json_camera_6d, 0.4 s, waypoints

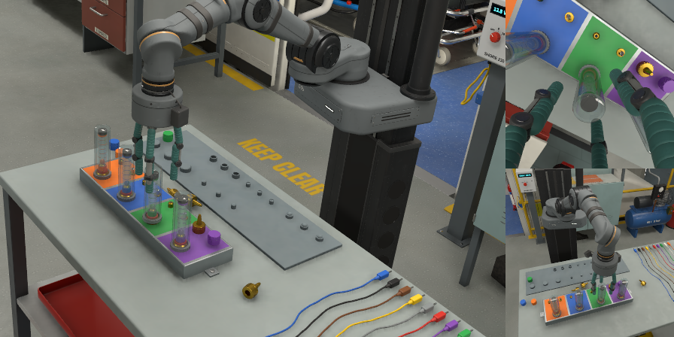R -207 16 1632, -10 87 49, 91 -12 39, 70. Base. Camera 990, 9 -86 -50
{"arm": {"position": [-0.207, 0.016, 1.632], "rotation": [-0.395, -0.487, 0.779, 0.913, -0.119, 0.389], "gripper": 0.070}, "base": [0.000, 0.000, 0.000]}

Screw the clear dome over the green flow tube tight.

{"arm": {"position": [-0.208, 0.016, 1.633], "rotation": [-0.394, -0.495, 0.775, 0.914, -0.126, 0.385], "gripper": 0.043}, "base": [0.000, 0.000, 0.000]}
